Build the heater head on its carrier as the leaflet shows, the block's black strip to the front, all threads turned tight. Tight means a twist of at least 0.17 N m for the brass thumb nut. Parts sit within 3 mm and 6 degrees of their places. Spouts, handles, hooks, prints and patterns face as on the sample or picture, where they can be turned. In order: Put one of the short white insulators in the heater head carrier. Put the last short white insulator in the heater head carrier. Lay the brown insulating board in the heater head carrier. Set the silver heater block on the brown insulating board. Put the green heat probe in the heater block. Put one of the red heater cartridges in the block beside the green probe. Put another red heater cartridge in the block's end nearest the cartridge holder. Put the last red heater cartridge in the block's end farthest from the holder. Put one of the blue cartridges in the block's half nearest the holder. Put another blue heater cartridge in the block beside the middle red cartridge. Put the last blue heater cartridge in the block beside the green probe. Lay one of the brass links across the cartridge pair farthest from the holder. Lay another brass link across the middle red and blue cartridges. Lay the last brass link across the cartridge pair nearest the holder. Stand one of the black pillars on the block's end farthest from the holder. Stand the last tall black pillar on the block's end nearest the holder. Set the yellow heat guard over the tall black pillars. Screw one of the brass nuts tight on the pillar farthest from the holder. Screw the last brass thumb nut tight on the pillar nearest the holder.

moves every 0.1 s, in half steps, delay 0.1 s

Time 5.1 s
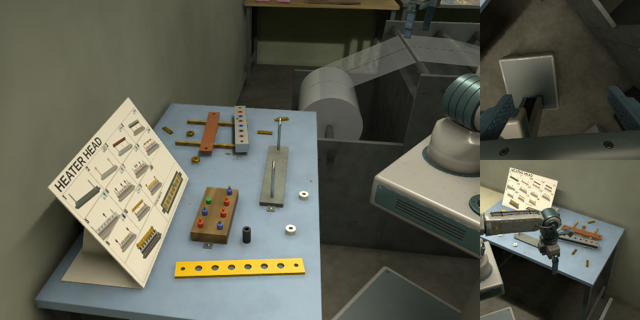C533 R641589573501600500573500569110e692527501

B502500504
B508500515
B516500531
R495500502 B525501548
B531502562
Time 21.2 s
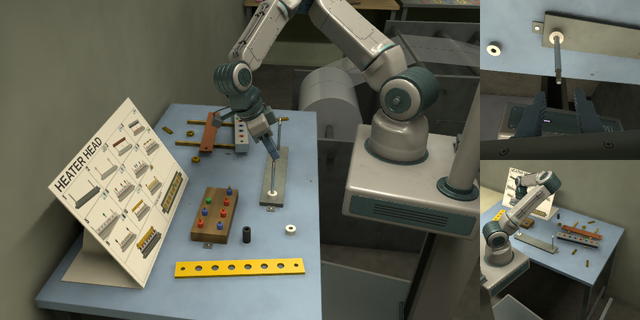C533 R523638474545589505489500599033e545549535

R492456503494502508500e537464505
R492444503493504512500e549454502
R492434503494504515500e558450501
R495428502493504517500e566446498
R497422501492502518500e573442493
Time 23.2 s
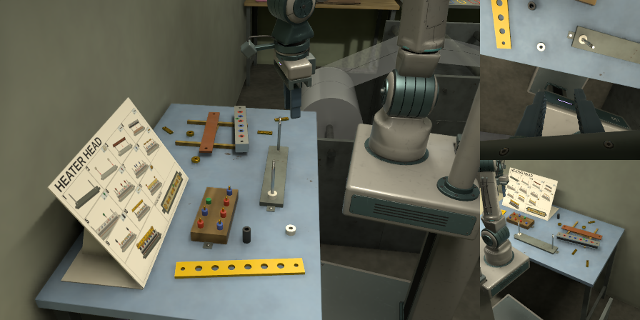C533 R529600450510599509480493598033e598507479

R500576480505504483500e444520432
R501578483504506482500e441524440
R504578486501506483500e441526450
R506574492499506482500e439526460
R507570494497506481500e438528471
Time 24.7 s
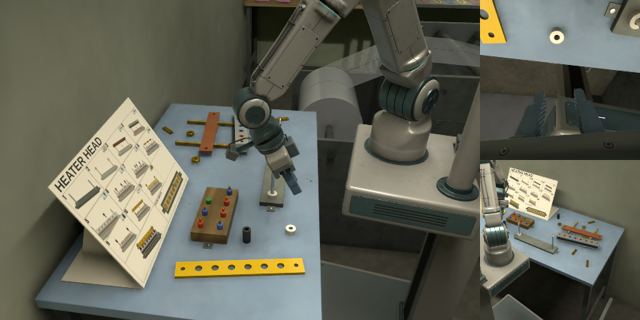C533 R533642442545589505489500599033e563523454

hold
hold
R500518500498500499503
R502540501
R501572503
R500592500
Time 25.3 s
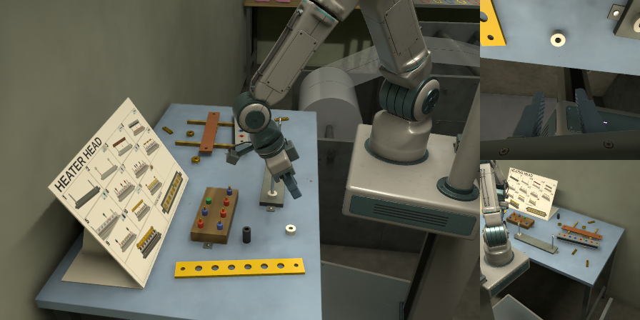C533 R533644442545589505489501599036e561525453

R500598500
R500586500500500500500
R500560500
R500534500
R500514500
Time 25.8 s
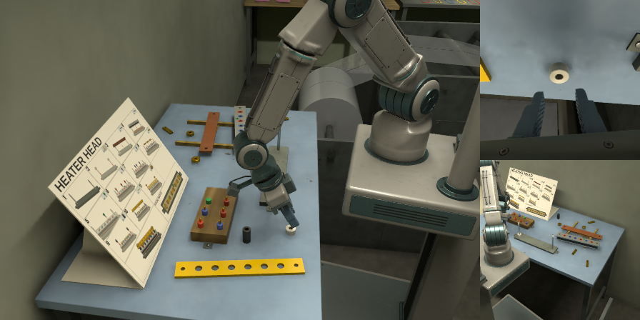C533 R534668442546589505489500599036e548538447

hold
hold
hold
R499508502
R499518502
R499524502502500501500
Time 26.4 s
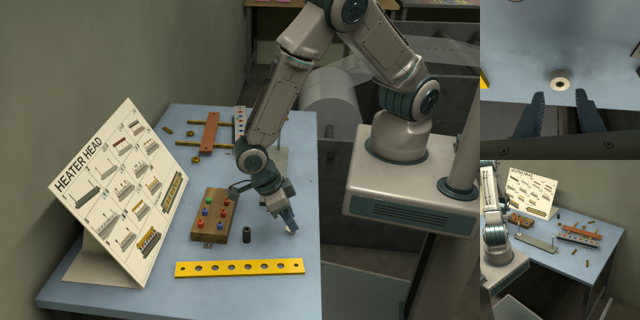C533 R533670442546589505489500599036e546539447

R500524500
R500520500
R498514499
hold
R500502500
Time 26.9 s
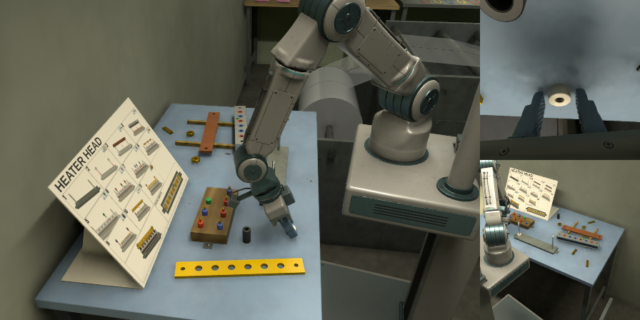C533 R533675442546589506489500599036e543543445

R500500500500500500464
hold
hold
hold
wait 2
R502482501
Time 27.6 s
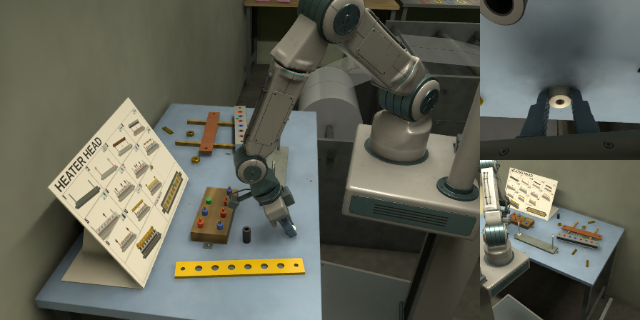C533 R533676442546589506489500599025e543543445

R500460504498500499500
R499432517
R499412532e547438532
R500410555500500500500
R501420572
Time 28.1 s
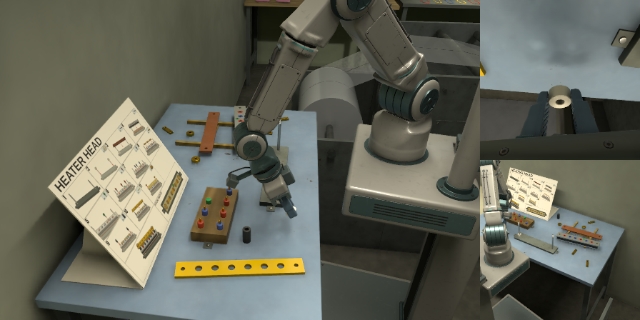C533 R533660447545589505489501599025e550534450

R500436590
R500450600
R500462605
R499468607
R499472607
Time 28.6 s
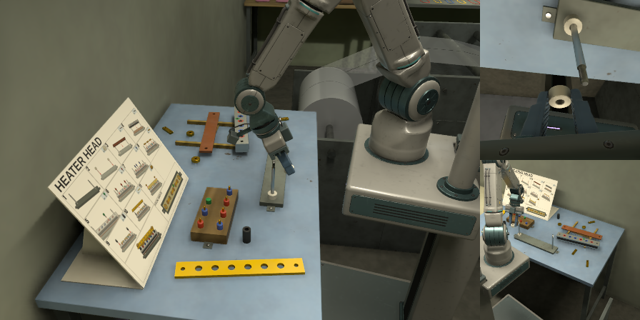C533 R533647468546589504489501599025e558523464

R501474607
R500472609e508490536
R500472611
R499474608
R499474608
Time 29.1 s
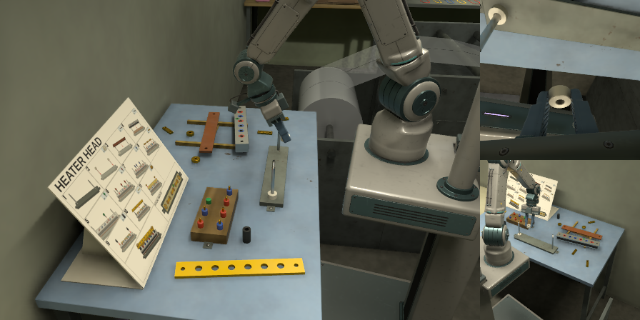C533 R534639500546589504489501599025e560520475

R500476609
R500476609
R500484609
R498494604
R498514580
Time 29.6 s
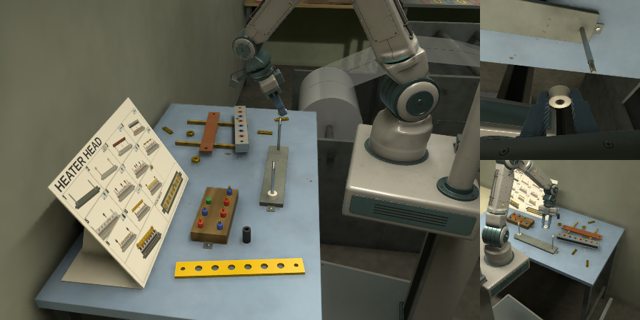C533 R534634525546589504489501599025e558520486

R500530550
R499534522
R499526506e481512498
R500514500
R501504498
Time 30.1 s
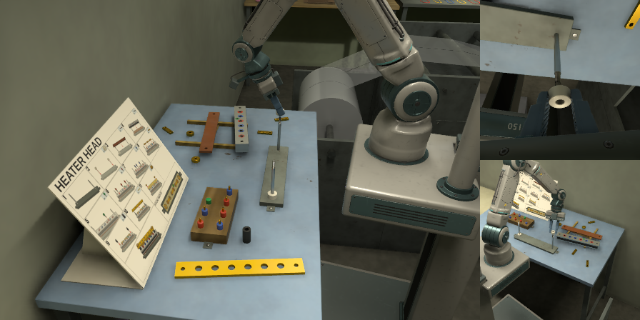C533 R534640538546589504489501599025e551525491

hold
hold
R499508497
R499516497
R500522500
R502528501
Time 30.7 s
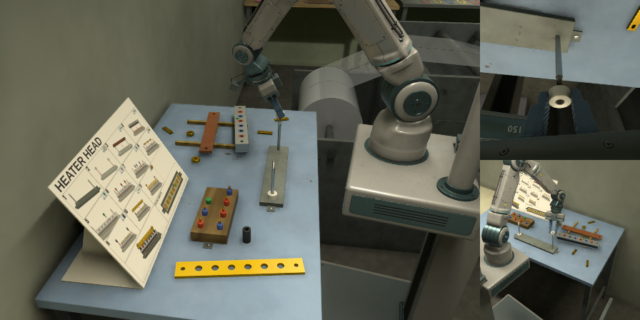C533 R534642537546589505489501599025e550526491

R500534500
R500542500
R500552500
R500564500501500503500
R500568500
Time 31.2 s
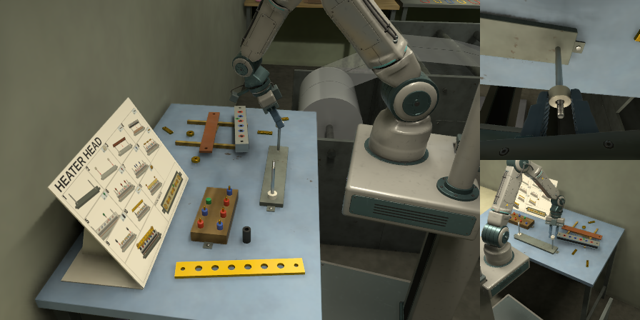C533 R534652537546589504489501599025e543531492

R500568500
R500564500500500500500
R500558500
R500542500
R500526500
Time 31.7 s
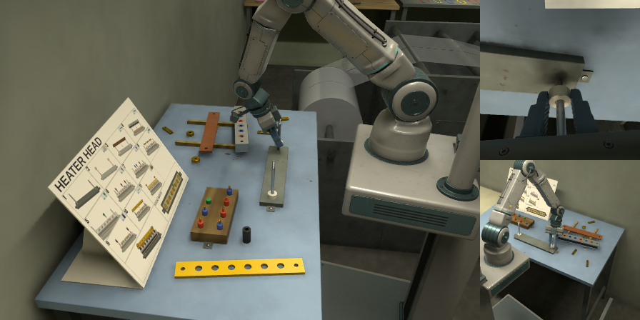C533 R534669537546589505489500599025e534542496

hold
hold
R500502500500500500510
R500502500500500500508
hold
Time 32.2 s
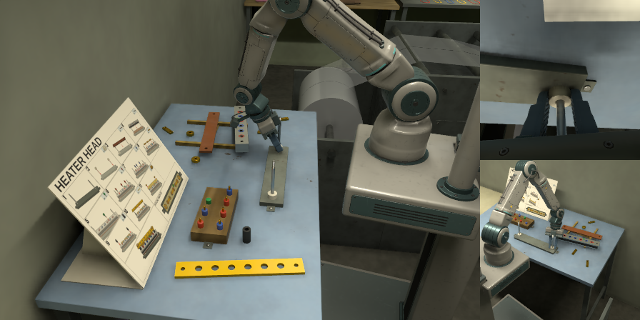C533 R534672537546589505489500599030e532544496

hold
R500496500
R500480500e508486491
R501456498e522470485
R501424498e541450481
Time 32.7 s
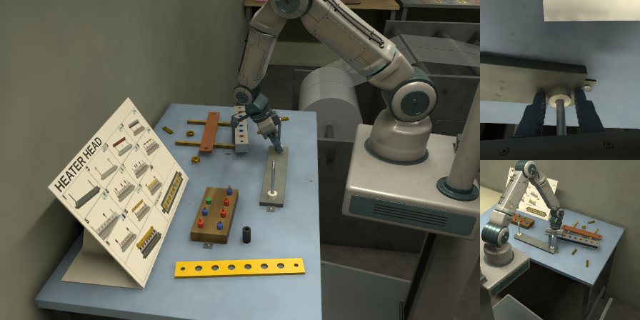C533 R534671537546589505489500599033e532543496

R500400500e559436480
R499386502500502500500e567434481
R492386503499508502503e567442488
R471402516499524506500
R448426525500544511500
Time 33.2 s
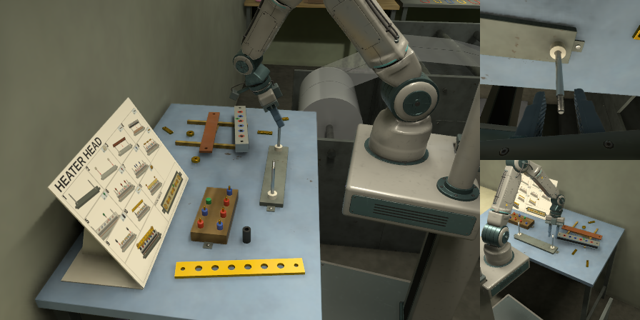C533 R533646537545589504491500600036e547528491

R426464535500560515500
R414498541504570517505
R410526546507574518500
R410540546509574519503
R409546548510574517500
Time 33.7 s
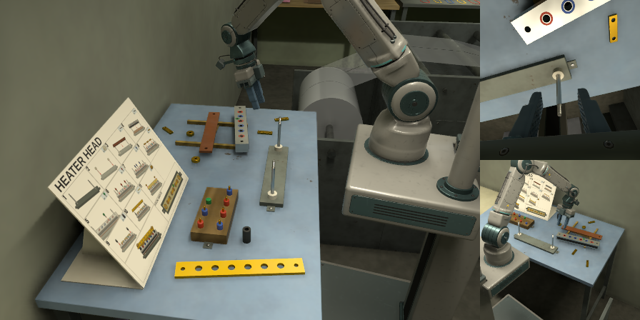C533 R515638546529595487542500591041e544531499

R409550550513576516503
R410554550516576513500e450560515
R412556551519574512503e448566508
R411560553519574511500
R414564552520572509500
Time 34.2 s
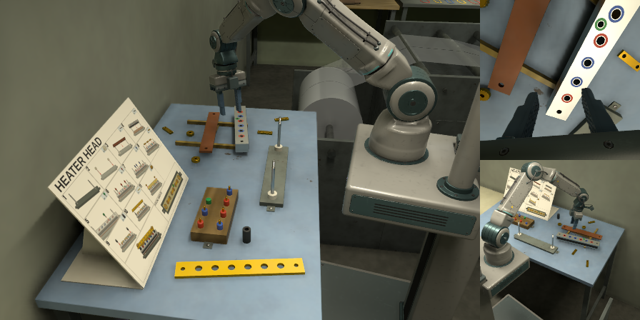C533 R492651559507599487589499545050e531547505

R427568547517564505500
R443566536514550502500
R467552521508530501500
R488536508506512502503
R499516502
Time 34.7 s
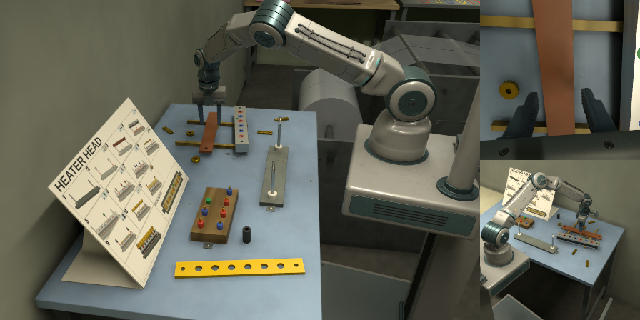C533 R475667569501600499600499497050e521566507

R500506500
hold
hold
hold
hold
R502512501499500497500
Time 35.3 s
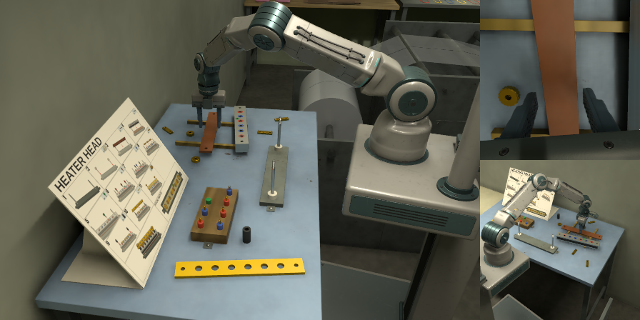C533 R475669569499600500600501496053e521567507

R502522501
R502526501
R500518500
R500510500
hold
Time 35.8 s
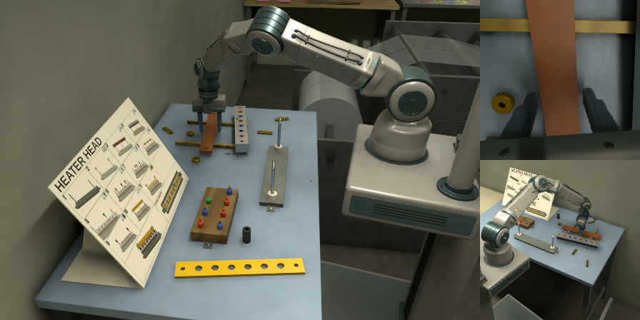C533 R475674569501600499600499496053e520569508

hold
R502500501500500500460
R502500501500500500460
R500500500500500500460
R500500500500500500490
R500500500500500500490
R500500500500500500490
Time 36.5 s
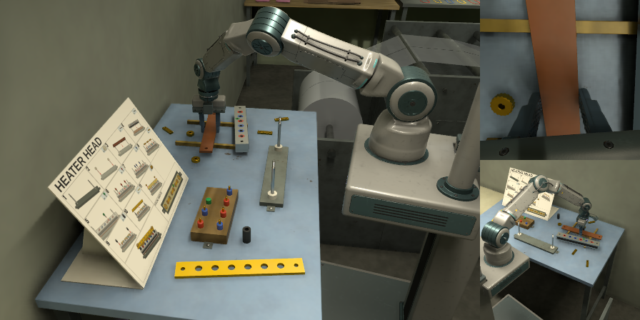C533 R475674570500600500600500496042e520570508

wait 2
R504482495
R510462487
R529442464500502500500
R549434443500504500500e525420437
R561436426
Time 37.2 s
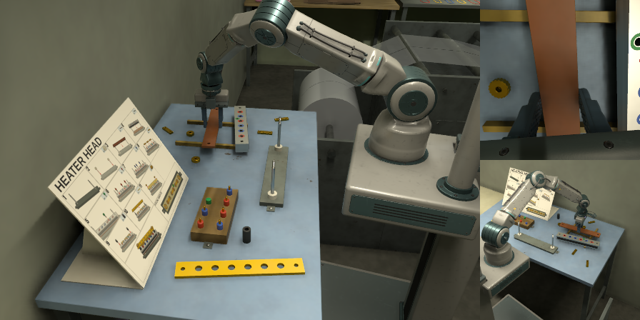C533 R478667566500600500600500495042e522563505

R566442419501504498500
R568450418501504498500
R569452417
R571454417498504499500
R571454417
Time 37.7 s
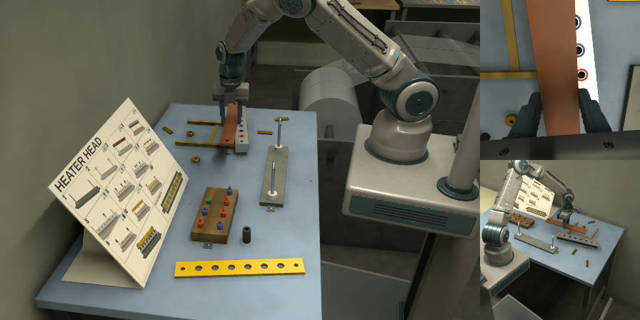C533 R496652544500600500600500492042e533541487

R571454417501504498500
R570454415501504498500e580440441
R570456415498504499500e588444449
R570460415498504499500
R572464416500504500500
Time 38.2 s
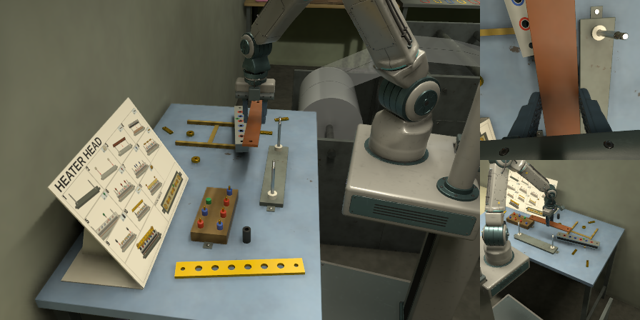C533 R512641524500600500599500489042e554524473

R568474418501504498500
R554498436
R533520460498502499500
R515528480
R505524493
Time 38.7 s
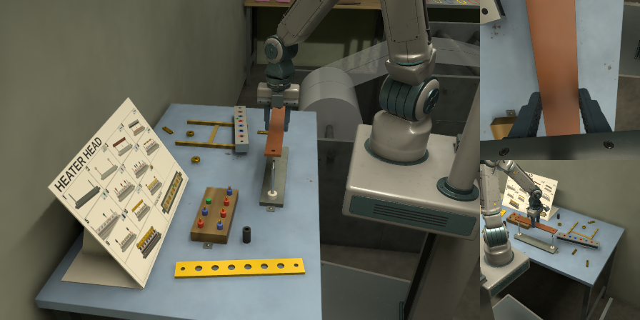C533 R528639506500600500599500486042e573515468

R502514501
hold
R500500500
hold
hold
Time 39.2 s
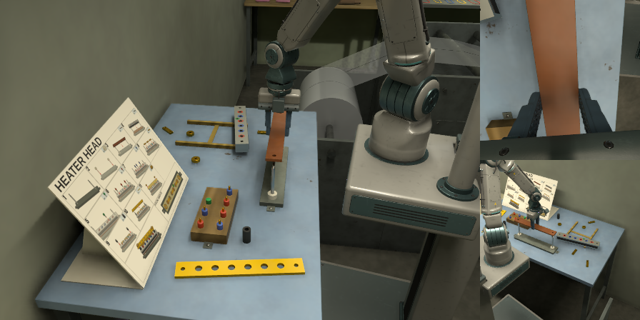C533 R528642505500600499599500485042e571516468

hold
R500504500
R500512500
R499518502
R499520502
R500522500
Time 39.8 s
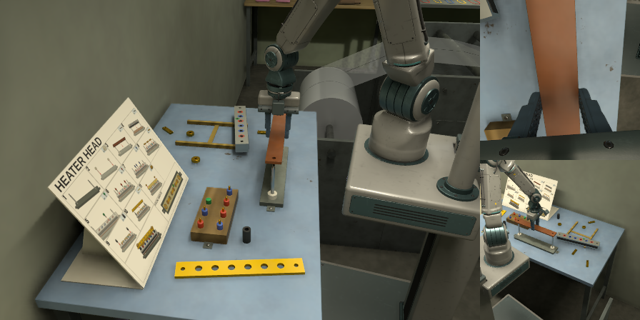C533 R528644505500600500599500486042e569517468

R501526498
R500522500
R500516500
R500506500
hold
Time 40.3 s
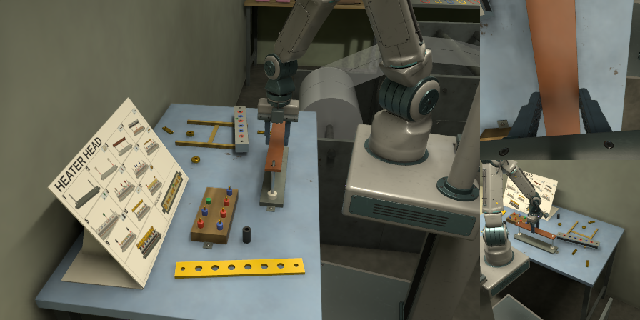C533 R528650505500600500599500485042e563519468

hold
R500516500
R500536500
R500554500
R500562500
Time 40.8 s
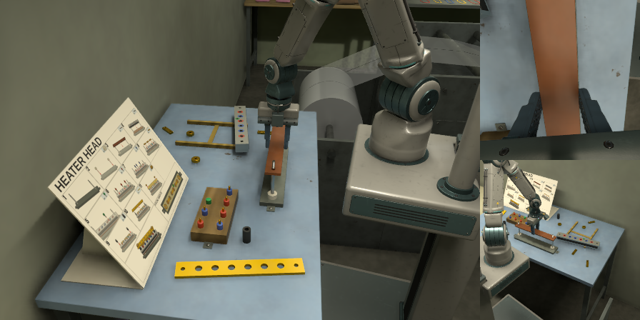C533 R528653505500600499599500485042e560521469

R500562500
R500556500
R500542500499502502500
R500526500
R500510500
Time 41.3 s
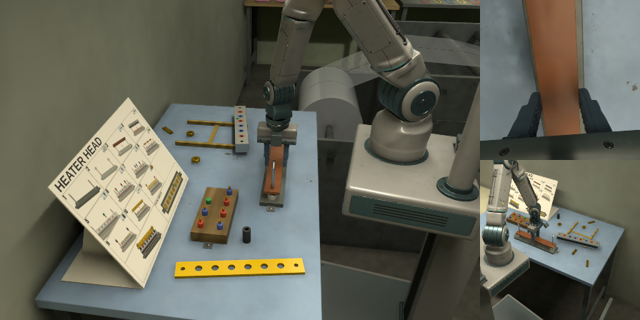C533 R528668505500600499599500485042e547529476

R500502500
hold
hold
R500500500502500501510
R500500500502500501508
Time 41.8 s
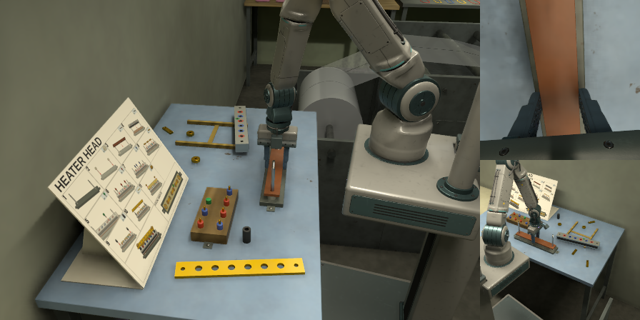C533 R528670505500600499599500485045e546529477

hold
hold
R500492500
R499476502
R493462517501498498500
R484456541e515490485
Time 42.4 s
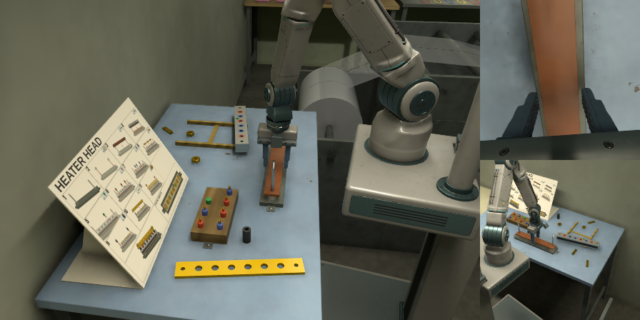C533 R528668505499600500599501485050e548528476

R473460567500496500500e500498504
R464470587500494500500
R462480597500492500500
R461486599500492500500
R461488599500492500500
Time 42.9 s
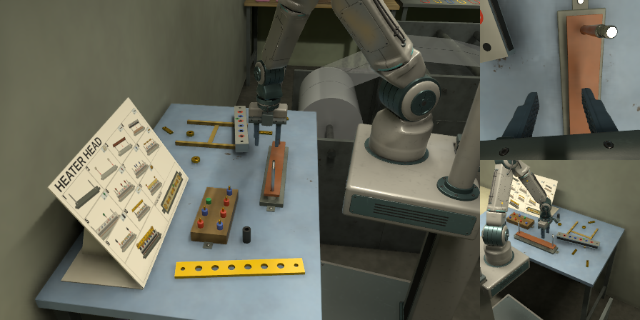C533 R522659520500600500599500489050e547528478

R461490601502492501500
R459494600502492501503
R460494598502492501500
R461496599500492500500
R461502599500492500500
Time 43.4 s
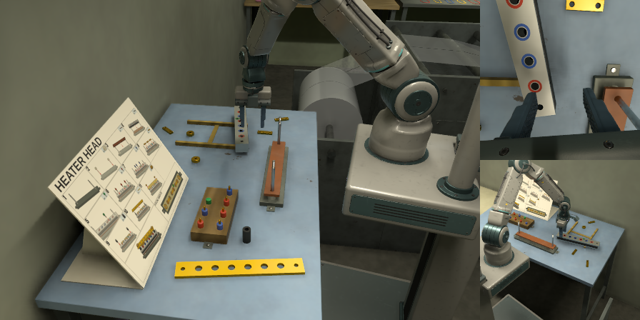C533 R511656549500600500600500497053e538536492

R465512591502494501500
R470524574502494501500
R479528548e477542533
R490528522
R498518506
